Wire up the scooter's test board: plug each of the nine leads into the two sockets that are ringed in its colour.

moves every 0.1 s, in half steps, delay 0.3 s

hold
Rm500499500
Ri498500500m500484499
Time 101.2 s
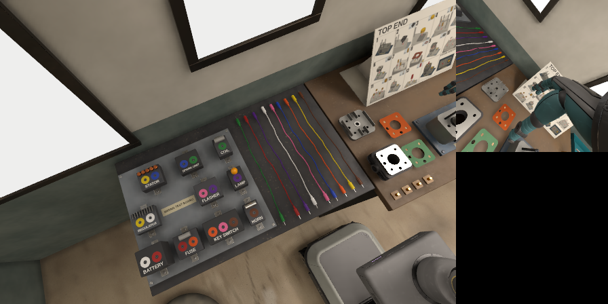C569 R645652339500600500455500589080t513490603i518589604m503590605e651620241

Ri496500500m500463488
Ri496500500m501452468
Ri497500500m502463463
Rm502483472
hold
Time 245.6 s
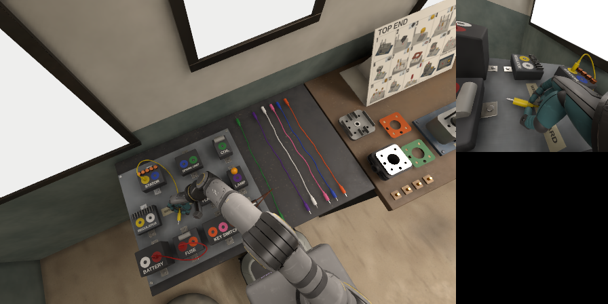C569 R443722277488589456404500527008t514523591i515552592m506536557e513628252

R500494502
R500488502
R501478504504494499500
R502470510508484498500
R501466514512476498500
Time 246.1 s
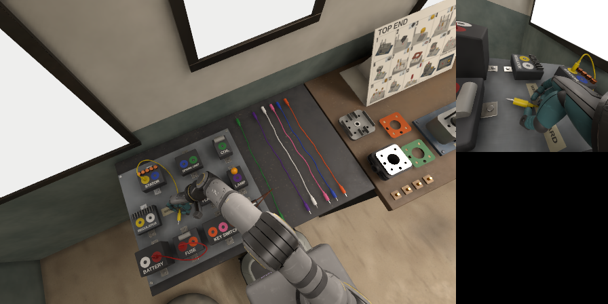C569 R443722277488589456404500527009t514524591i515555591m506536562e513628252

R501470516514472497500
R500480512512476498500
R502488508508484498500
hold
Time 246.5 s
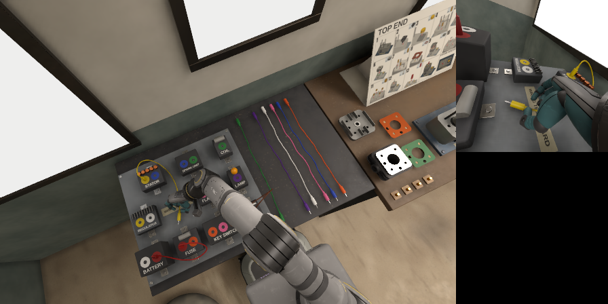C569 R443718278491591459402500520009t514524591i515555591m506536562e514627251

hold
hold
hold
hold
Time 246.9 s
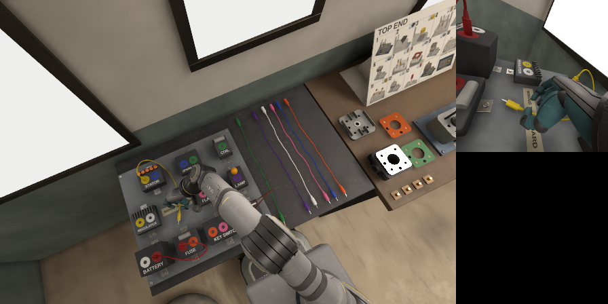C569 R443716280496593463400500510009t514524591i515555591m506536562e513627251

hold
R502506491500496500500
R502512479498490500500
R502522469498486500500
R502528467500486500500
R501532475500488500500
R501530485
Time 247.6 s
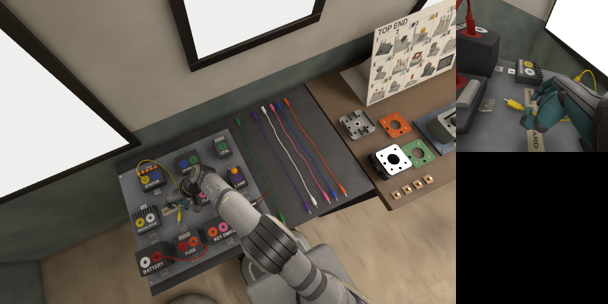C569 R443717279497593463400500507009t514524591i515555591m506536562e513627251

R501524494
R502516500
hold
hold
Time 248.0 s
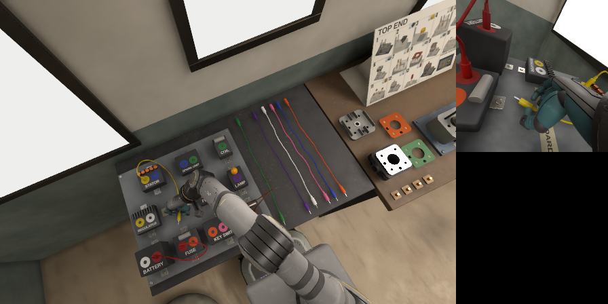C569 R443722274500593462400500500009t514524591i515555591m506536562e511630251

hold
Rt500505500i501495500
hold
hold
Ri500495500
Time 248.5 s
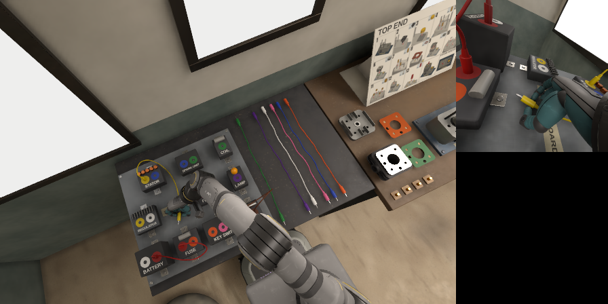C569 R443724274500593462400500500009t515524590i515555591m506536562e511631252

Rt500497500i500499500
Rt500500499i500497498
Rt500504497i501495496m500500498
Rt500507497i501494497m500500497
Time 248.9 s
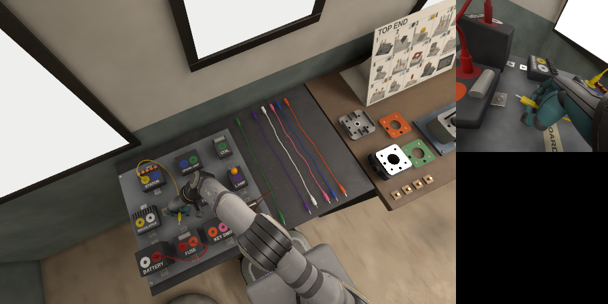C569 R443724274500593462400500500002t515528590i515550592m506536562e511631252

R500496500t500505498i501496498
R500488500t500503499i500497500m500500497
R502476500t500502500i500498500m500500497
R502466502
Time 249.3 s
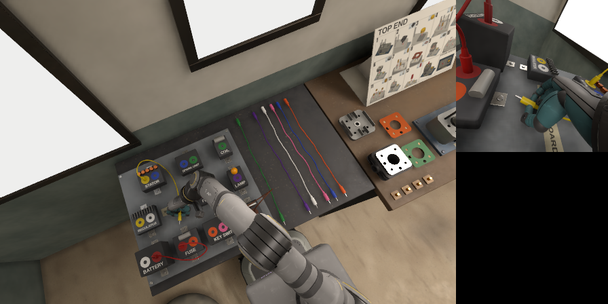C569 R443724274500593462400500500002t515528589i516548590m506536560e511631252

R502462502t501503499i501496499m500500497
R500460502t501504499
R500466500
hold
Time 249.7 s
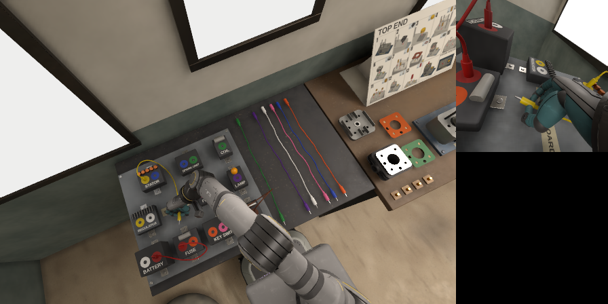C569 R443721274500593462400500500002t515528590i515548591m506536557e511629251

hold
hold
R502498502
hold
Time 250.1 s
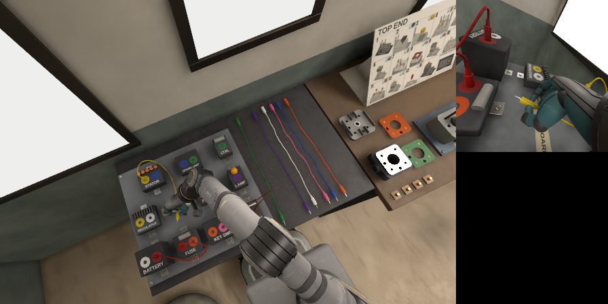C569 R443716274500593462400500500002t515528590i516548592m506536555e512626250

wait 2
R505490497505498503500
R513476491511494506500
R521456482521488514500
R525440473531480520500
R524430465542474526500t500505498i500496498m500501499
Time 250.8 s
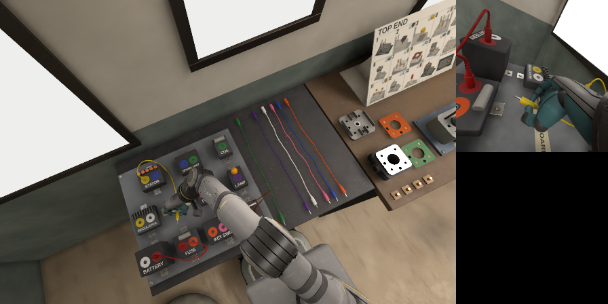C569 R443715274500593463400500500002t515528590i516548592m506536555e513626249

R517428460549470531500
R502438461554466534500t501505498i501495498
R486454462556464536500t501504498i501496498
R465472468558464535500
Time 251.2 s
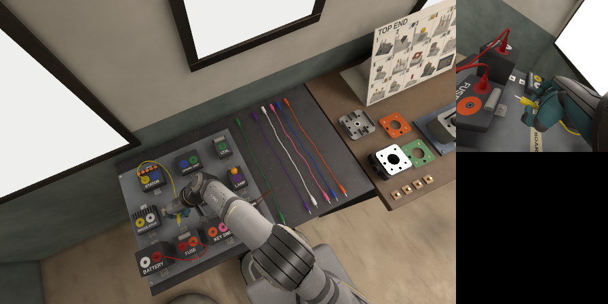C569 R446707271493597477401490490002t515528590i516548592m506537554e519616245

R448486476558464535500
R429496483558466535500
R415500492556466536500
R404502501558466535500t501505498i501495497
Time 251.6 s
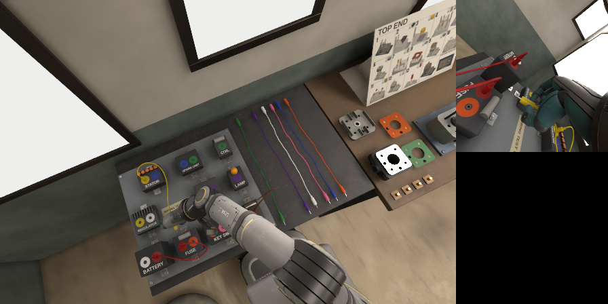C569 R444699266475597504408478467002t515528590i516548592m506537554e526608239

R398504510558464537500t501506498i501494497
R397506516556466538500t501507497
R400508522554466536500t501508496i501493496m500501499
R415510523547472531500t500509496i501492495
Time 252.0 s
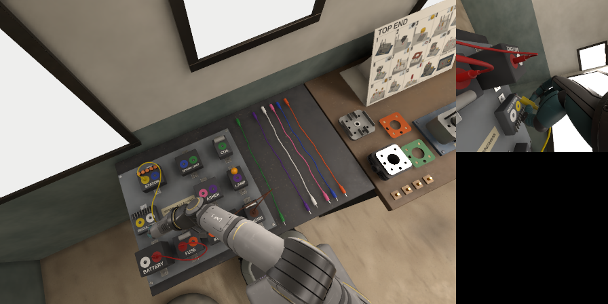C569 R430698264454585526422476443002t515528590i516548592m506537554e522611240

R433512521540476525500
R456512517528484517500
R476512511516490511500t501507497i501493497
Ri501494497
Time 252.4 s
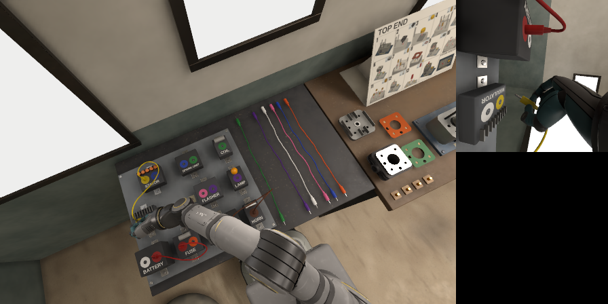C569 R414699267434564538439482423001t515529590i515547591m506538553e514621244

Rt501504499i501496499
R500500502i501496498
Rm500499501
hold
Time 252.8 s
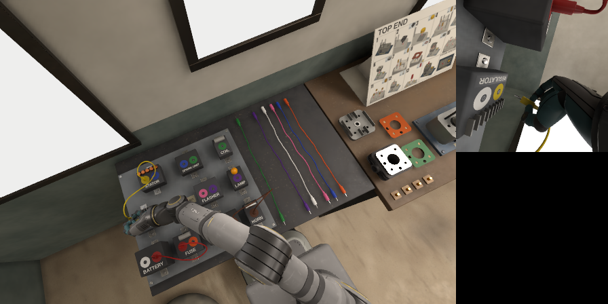C569 R407701269426554540446487417002t515529590i515548592m506538553e510627246

hold
hold
hold
hold
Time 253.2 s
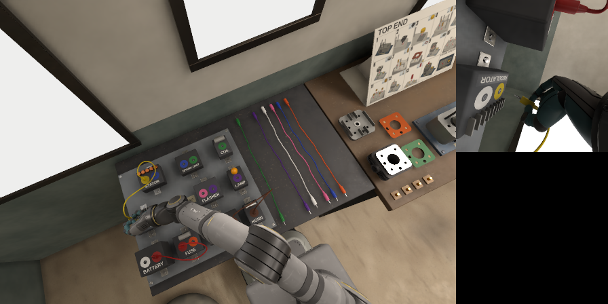C569 R407701269426554540446487417002t515528591i516548592m506537553e510627246

R502498502
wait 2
R504502501507504505500
R506506499514506509500
R507512495524510518500
R511520492531512522500
R509526494531512520500
R507530496524510516500
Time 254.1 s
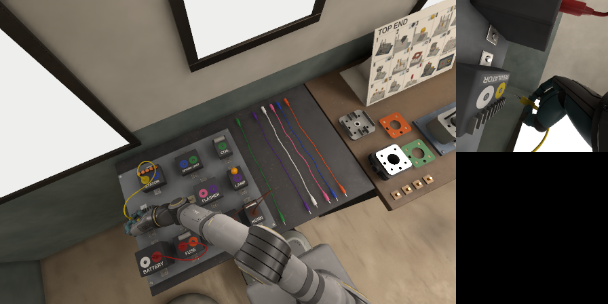C569 R408701269425550544444489418002t515528591i516548592m506537554e510627246

R506528499
R504526499
R502518502502502502500
R502512502
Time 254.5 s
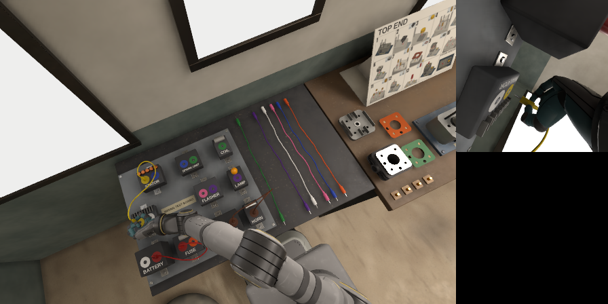C569 R408705269424534555441495420002t515528591i516548592m506537554e508628245

hold
hold
hold
hold
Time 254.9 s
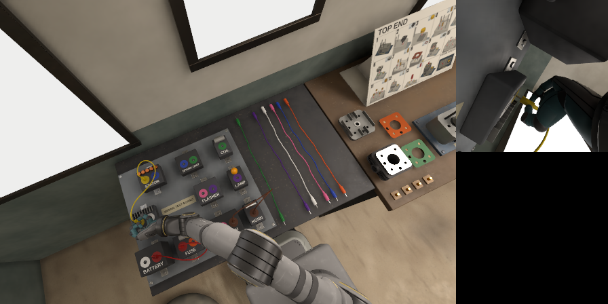C569 R409708268424532556440496420002t515528591i516548592m506537554e506631245

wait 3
R503502505t501508496i501493496m500500501
R505504507t501512494i502489494
R505508507t501513493i502488493m499500500
R505512505t502514493i503487492m500500499
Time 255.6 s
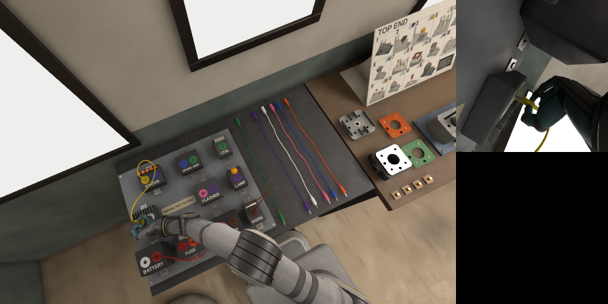C569 R409708268424532556440496420002t515528591i516548592m506537554e506631245

R505516505t502516491i503485490
R505520505t502518489i503482487
R503522504t503520487i505480485
R505526503t503521486i505478483m500501499
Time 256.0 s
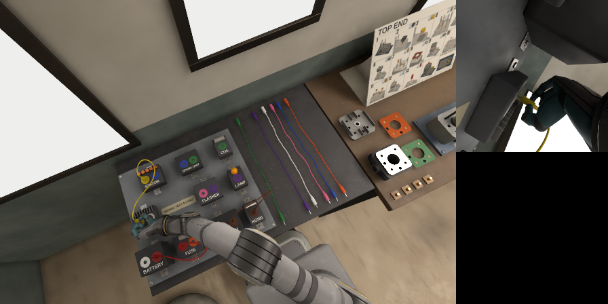C569 R409709269424532556440496420000t515530590i516548592m505537554e506631245

R505526505t505523484i506477481
R505526505
R505522505
Rt505523483
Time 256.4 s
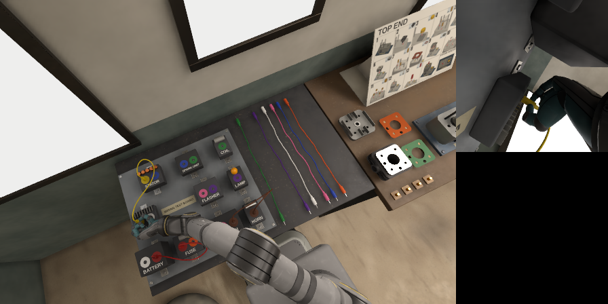C569 R409711269423532556440495420000t514530590i515548592m506537553e505633246

hold
hold
hold
R502506502t505518488i505481486
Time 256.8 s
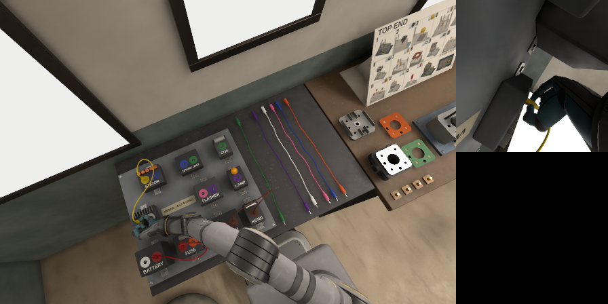C569 R409712269423531556440495420000t513531589i515548592m506538553e505634246

R499496496t502506497i502492497
R497494496t500499500i500499500
Rt500499500i500501500
R502494498t499499499i499502499
R507490495t500499499i500503499
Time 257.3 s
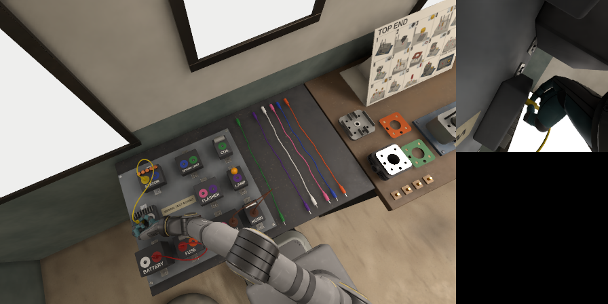C569 R409712269424532556440496420000t513531590i515548592m506538553e505633245

R514478489498500498500t500495500i499506499m500499501
R523466483495500493500t501495501i499505500m500499505
R531446482489500488500t502496501
R539430482486500480500t502499500i500501500m500500505
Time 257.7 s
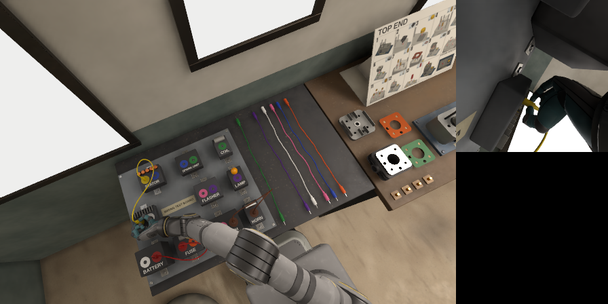C569 R409711268424533556440496420004t512528590i515550592m506538553e505632245

R553414488480500480500m500500505
R569408497475502478500
R594412510474502481500m499500503
R618422519474504483500
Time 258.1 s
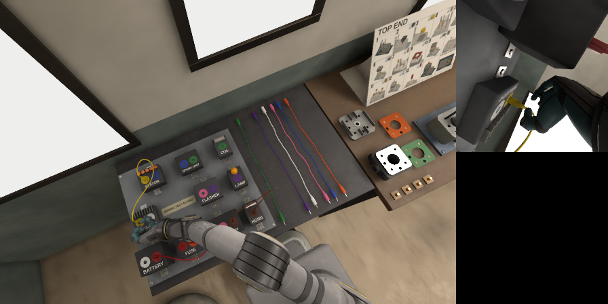C569 R413704265426539554439496421010t514523590i514555592m506537557e510624243

R638440528474504481500m500500501
R649456532471504479500
R656470534471502477500
R660482536471502477500
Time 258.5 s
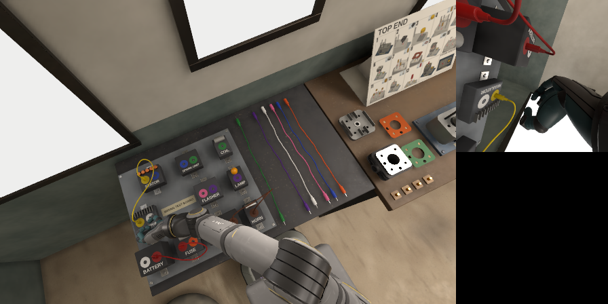C569 R426690265432554549438492422010t514524590i515555591m505537561e524610239

R662488537473504477500
R664492537473504477500
R664496537473504477500
R664498535473504475500
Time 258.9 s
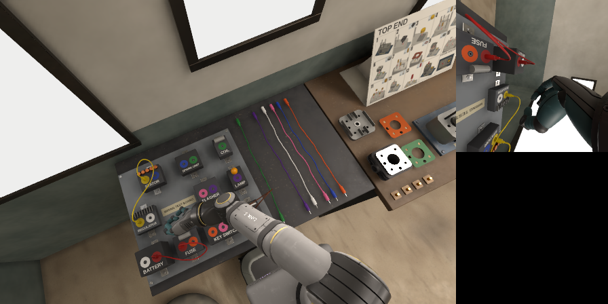C569 R451685270439568541435488425010t514524590i515555591m506537562e538602234

R664498535473506475500
R662498537472506473500
R662500537470506473500
R662502537470508473500
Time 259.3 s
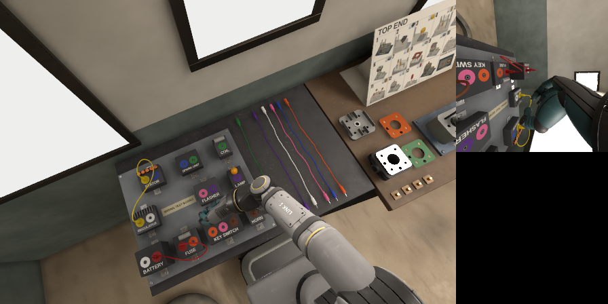C569 R477684276449580532432485428010t514524590i515555591m506537562e547599230

R662506537470508471500
R660510538469510469500
R658520538467510468500
R656530536465512468500
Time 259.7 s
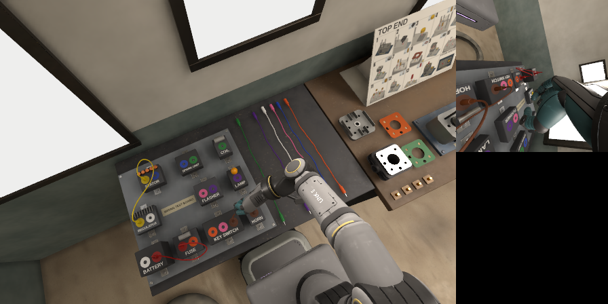C569 R503684281462590521427485433010t514524590i515555591m506537562e551598230

R652546535463514467500
R643562535462516465500
R629584534460516461500
R614602530459518459500
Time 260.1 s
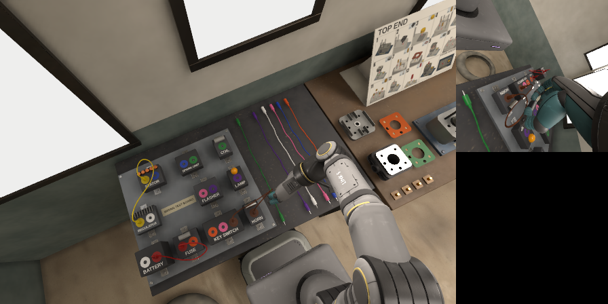C569 R528687286478597507421486440010t514524590i515555591m506537562e552600237

R593612524459518459500
R571610519462518463500
R549592513469514469500
R530568508479510478500
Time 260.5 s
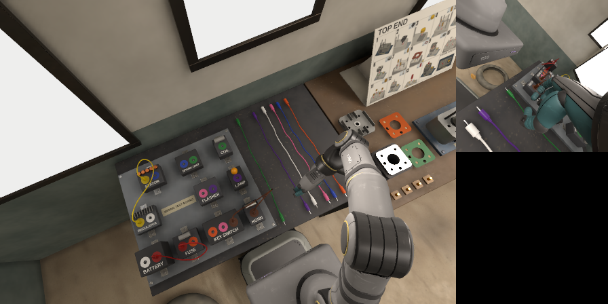C569 R550699291497599486414491450010t514524590i515555591m506537562e552609254

R515540505
R507520503
R502506502500502498500
hold
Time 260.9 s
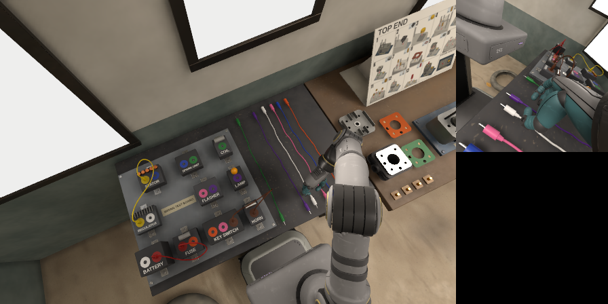C569 R560714293513594468409498459010t514524590i515555591m506537562e552622267

hold
R500500500
hold
hold
hold
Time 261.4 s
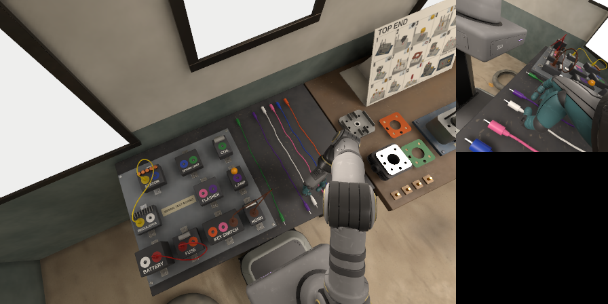C569 R561716293515593466408500460010t514524590i515555591m506537562e551624268

hold
R500500500
R498500498
hold
hold
R500500500
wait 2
R505510495
R512520487
R517534480
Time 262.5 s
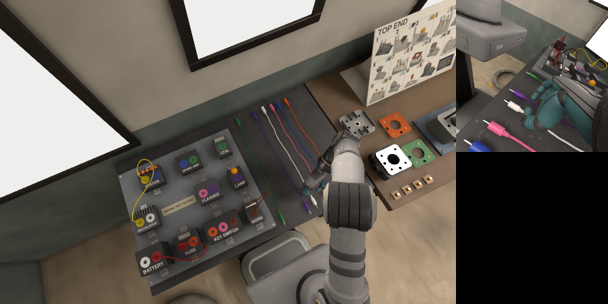C569 R561717293515593466408500460010t514524590i515555591m506537562e551624268

R518542478
R515544483
R508538490
R503528495
